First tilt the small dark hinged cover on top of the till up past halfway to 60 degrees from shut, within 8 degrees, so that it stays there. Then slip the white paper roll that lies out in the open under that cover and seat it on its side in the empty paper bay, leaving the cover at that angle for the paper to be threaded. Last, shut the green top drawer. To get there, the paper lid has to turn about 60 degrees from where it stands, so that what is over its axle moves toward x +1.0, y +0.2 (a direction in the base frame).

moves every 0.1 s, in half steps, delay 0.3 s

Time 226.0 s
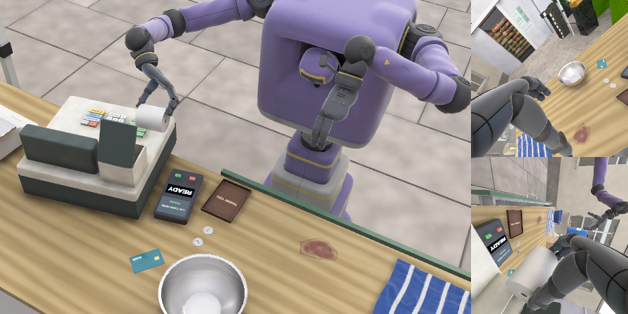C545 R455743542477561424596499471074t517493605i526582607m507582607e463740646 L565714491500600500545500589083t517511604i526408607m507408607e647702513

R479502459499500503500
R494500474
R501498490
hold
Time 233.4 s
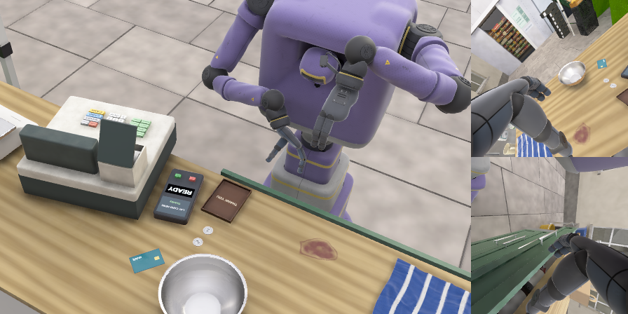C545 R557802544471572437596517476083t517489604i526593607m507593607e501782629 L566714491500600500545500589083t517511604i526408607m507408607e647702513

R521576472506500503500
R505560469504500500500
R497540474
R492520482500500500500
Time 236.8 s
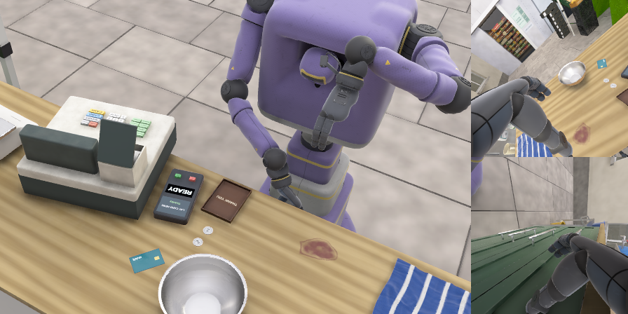C545 R556832512469577444595522477083t518488604i526593607m507593607e516777605 L566714491500600500545500589083t517511604i526408607m507408607e647702513

Rt497500500
hold
R500496507t496500500
R505494516
R515492530
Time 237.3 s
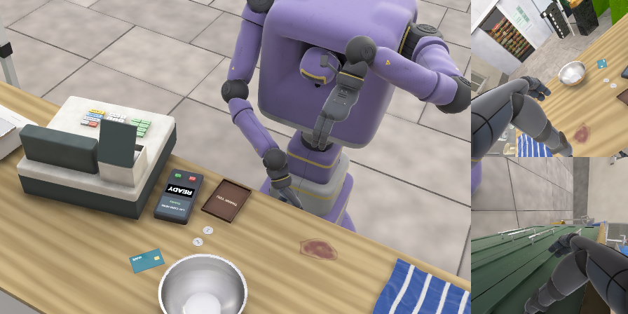C545 R556832512469577444595522477083t519489604i526593607m507593607e516777604 L566714491500600500545500589083t517511604i526408607m507408607e647702513

R523488544t500499500e499520531
R531484558t501500500
R534482566
R532482560t501500500
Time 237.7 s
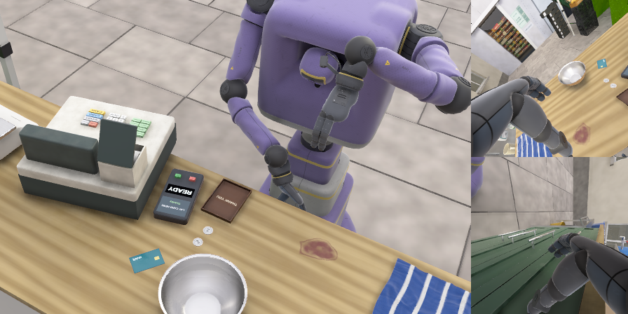C545 R558831516469577444595522477083t515489604i526593607m507593607e515778607 L566715490500600500545500589083t517511604i526408607m507408607e647702513

R526486549
R517490534
R510494522
R506496510
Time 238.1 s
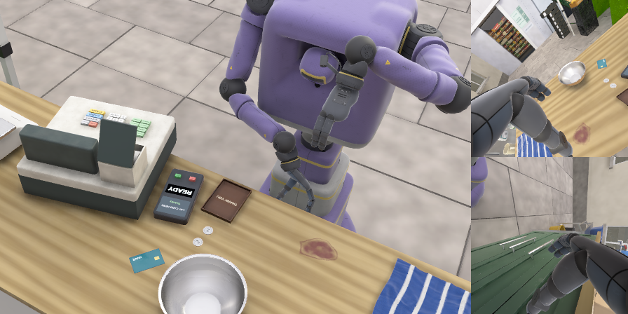C545 R565828529469577444595522477083t516488604i526593607m507593607e514783616 L566714491500600500545500589083t517511604i526408607m507408607e647702513

R503498505
hold
hold
hold
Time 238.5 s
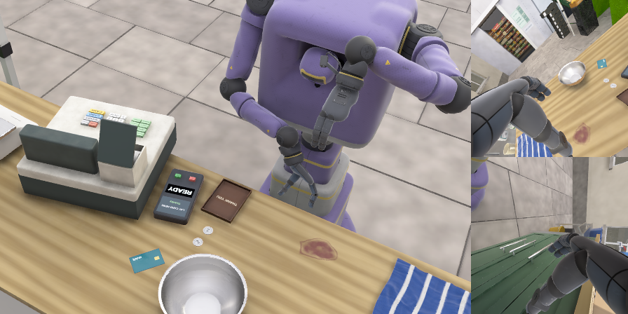C545 R567827533469577444595522477083t517488604i526593607m507593607e515785619 L566714491500600500545500589083t517511604i526408607m507408607e647702513

hold
hold
hold
hold
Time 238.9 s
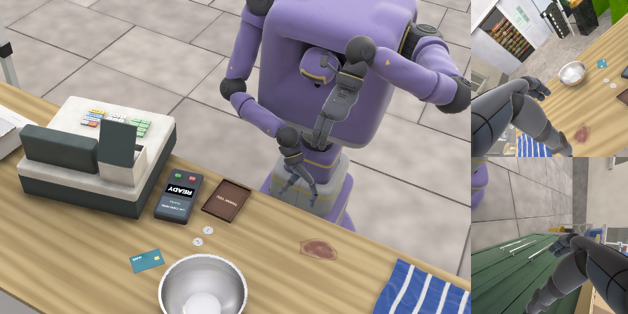C545 R567827533469577444595522477083t517488604i526593607m507593607e515785619 L566714491500600500545500589083t517511604i526408607m507408607e647702513

hold
hold
hold
hold
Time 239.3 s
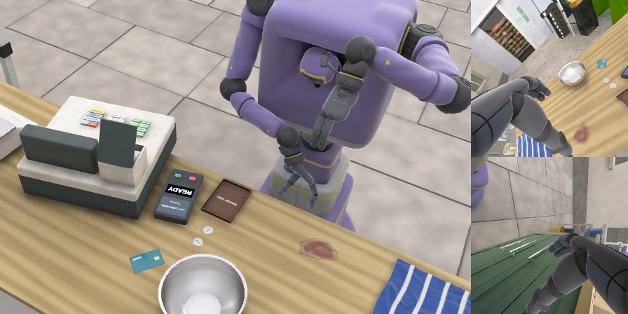C545 R567827533469577444595522477083t517488604i526593607m507593607e515785619 L566714491500600500545500589083t517511604i526408607m507408607e647702513

done
